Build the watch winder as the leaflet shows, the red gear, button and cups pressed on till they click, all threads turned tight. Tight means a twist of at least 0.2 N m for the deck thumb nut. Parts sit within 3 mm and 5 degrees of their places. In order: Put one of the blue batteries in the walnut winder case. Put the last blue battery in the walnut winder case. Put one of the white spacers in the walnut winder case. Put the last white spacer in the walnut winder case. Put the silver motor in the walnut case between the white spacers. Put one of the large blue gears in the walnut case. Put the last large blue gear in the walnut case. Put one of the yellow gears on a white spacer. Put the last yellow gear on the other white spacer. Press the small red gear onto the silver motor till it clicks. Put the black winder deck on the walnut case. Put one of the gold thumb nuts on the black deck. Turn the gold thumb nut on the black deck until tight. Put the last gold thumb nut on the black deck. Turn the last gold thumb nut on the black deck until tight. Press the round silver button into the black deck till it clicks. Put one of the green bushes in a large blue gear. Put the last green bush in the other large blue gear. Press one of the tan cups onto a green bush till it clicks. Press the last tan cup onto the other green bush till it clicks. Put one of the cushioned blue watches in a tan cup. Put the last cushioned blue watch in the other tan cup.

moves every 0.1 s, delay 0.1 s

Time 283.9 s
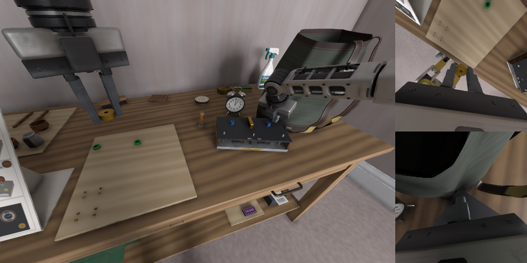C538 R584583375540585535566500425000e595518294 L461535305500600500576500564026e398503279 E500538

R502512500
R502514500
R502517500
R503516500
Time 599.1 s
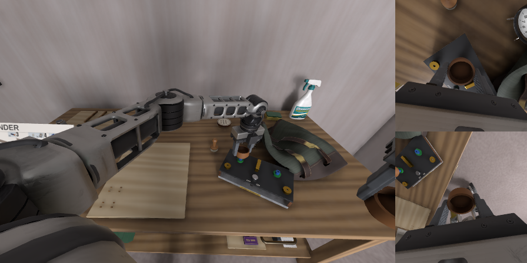C538 R576558274500600500565500424057e623521222 L548610353499600500596501527056e482545327 E530538

hold
hold
hold
L500502500
L500505500
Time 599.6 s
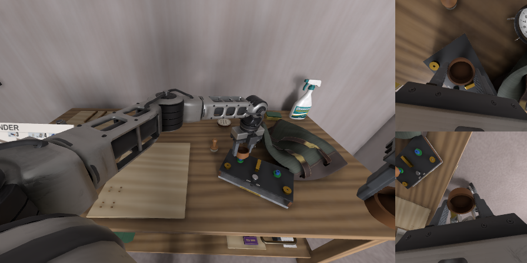C538 R576558274500600500565500424057e623521222 L548610353499600500596501527056e483545327 E530538

L500506500
L500506500
L500506500
L500508500
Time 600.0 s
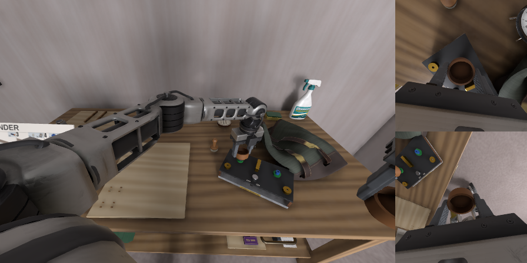C538 R576558274500600500565500424057e623521222 L549612353499600500596501527056e483546327 E530538

L499508500500500500500
hold
hold
L500505500
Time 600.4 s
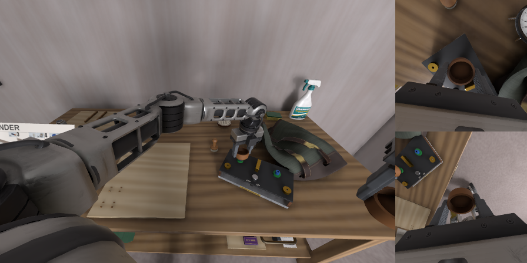C538 R576558274500600500565500424057e623521222 L549612354500600501596500527056e483546327 E530538

L501503500
L501502500
L500502501
hold
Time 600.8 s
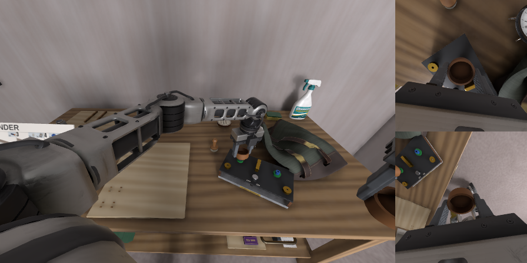C538 R576558274500600500565500424057e623521222 L549612354499600500596501527056e483546327 E530538

L498502501
L498501500
L499500499
L500500498
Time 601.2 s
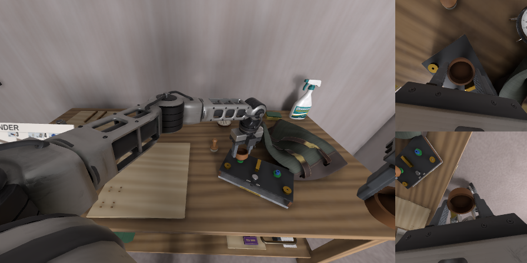C538 R576557274500600500565500424057e623521222 L548613354500600500596500527056e482546327 E530538

L501500498
hold
L502500500
L501502501
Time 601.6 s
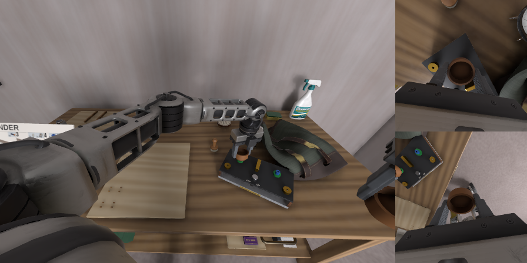C538 R576557274500600500565500424057e623521222 L548613353499600500596500527056e482546327 E530538

L500505501
L499504501
hold
hold
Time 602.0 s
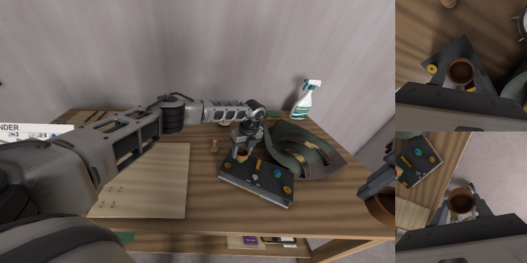C538 R576558274500600500565500424057e623521222 L549614353500600500596500527056e483547326 E530538

L500503500
L500506500
L500509499
L500512499
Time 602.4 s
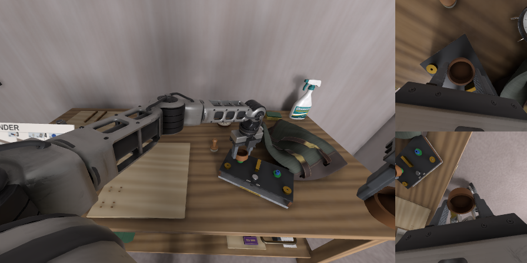C538 R576557274500600500565500424057e623521222 L549614354500600501596500527056e483547327 E530538

L500514499
L500516499
L499517499
hold
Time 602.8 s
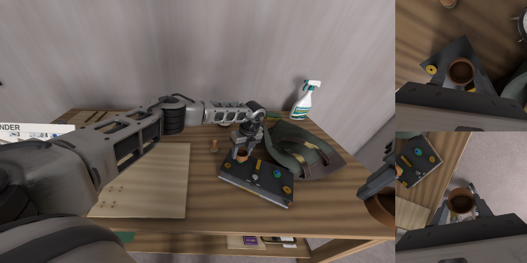C538 R576558274500600501565500424057e623521223 L549615354499600501596500528056e484547327 E530538

hold
hold
L500511499
L499505499
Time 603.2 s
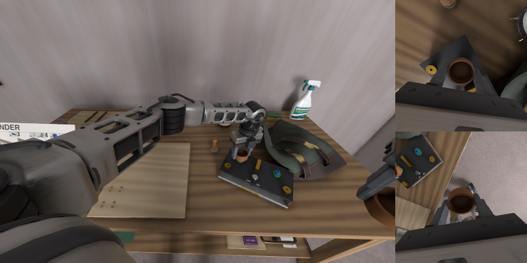C538 R576558274500600501565500424057e623521223 L549615354500600502596500528056e484547327 E530538

L499500499
L500495499
L500496500
L500497500
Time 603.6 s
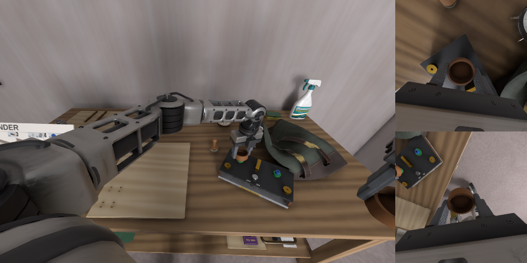C538 R576557274500600500565500424057e623521222 L548614353499600500596500527056e483547327 E530538

hold
hold
L500502501
L500505501500500500510
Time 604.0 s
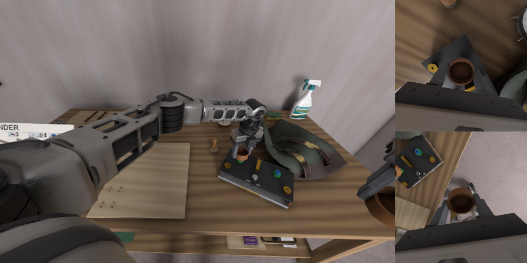C538 R576557274500600500565500424057e623521222 L548613353500600500596500527056e483546327 E530538

hold
L500502499
hold
L500499500
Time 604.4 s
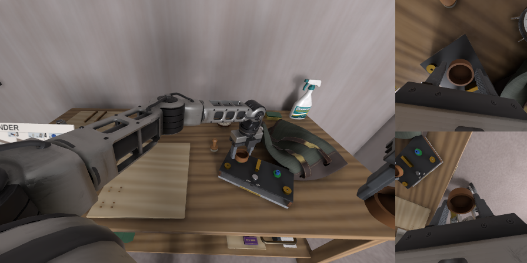C538 R576557274500600500565500424057e623521222 L548614353500600500596500527066e483547326 E530538

L500494500
L500488500
L500485500
L500486500
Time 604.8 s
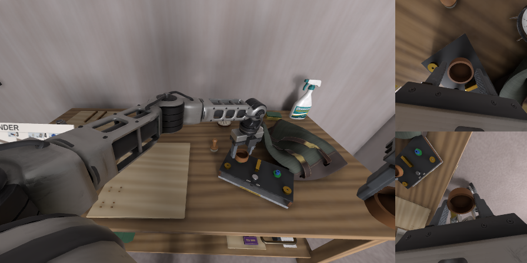C538 R576558274500600500565500424057e623521222 L548612353500600500596500527066e482546327 E530538

L500492500
L500497500
hold
L500500500500500500477
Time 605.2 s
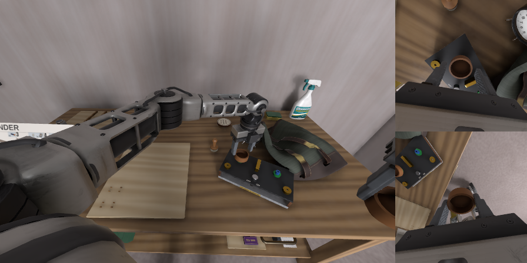C538 R576558274500600500565500424057e623521222 L548608353500600500596500527066e482544327 E530538

hold
hold
hold
L500501500
L500505500
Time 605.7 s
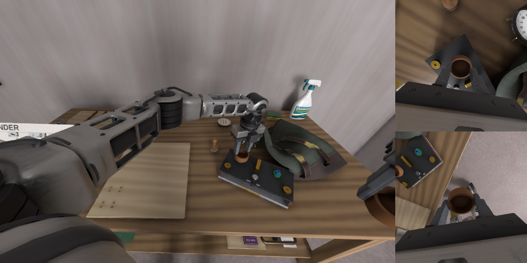C538 R576558274500600500565500424057e623521222 L548608353500600500596500527043e482544327 E530538

L500509500
L500511500
L500512500
L500516500
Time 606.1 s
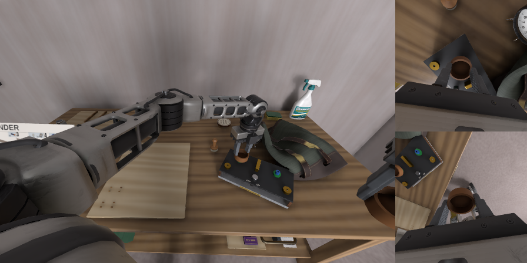C538 R576557274500600500565500424057e623521222 L549610354500600500596500527043e482545327 E530538

L500519500
L500519500
hold
hold
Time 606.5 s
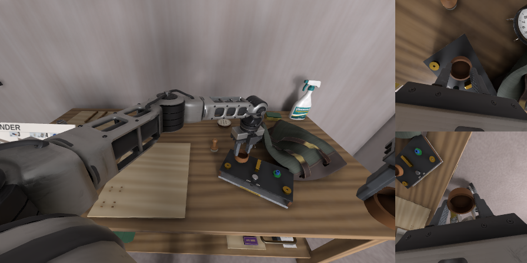C538 R576558274500600501565500424057e623521223 L549610354500600500596500527043e484545327 E530538

L499513500
L499507500
L500501500
L500496500500500500522
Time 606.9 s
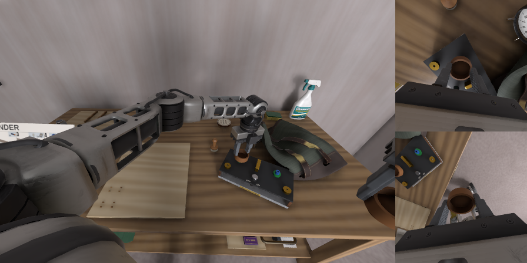C538 R576558274500600500565500424057e623521222 L549610354499600500596501527043e483545327 E530538

L500495500
hold
hold
L500501500
L500506500
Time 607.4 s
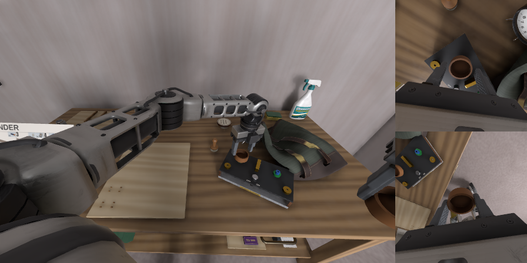C538 R576557274500600500565500424057e623521222 L548609353499600500596501527065e482544327 E530538

L500513500
L500516500
L500515500
L500508500
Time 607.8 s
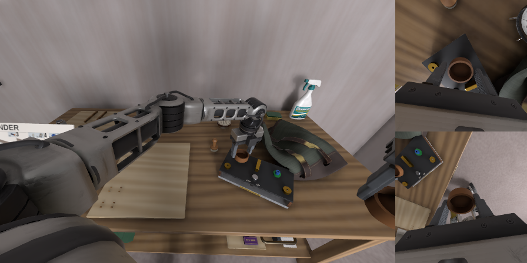C538 R576557274500600500565500424057e623521222 L548613353499600500596501527065e483546327 E530538

hold
hold
L500500500500500500460
L500500500500500500460
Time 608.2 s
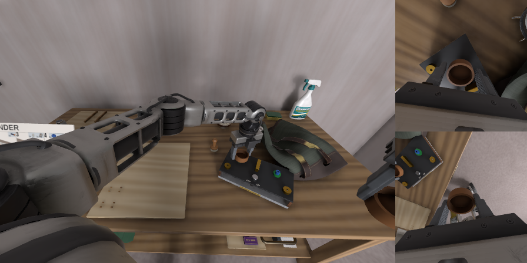C538 R576558274500600500565500424057e623521222 L548615353499600500596501527065e483547326 E530538

L500500500500500500490
L500500500500500500490
L500499500500500500490
L500496500
L500495500
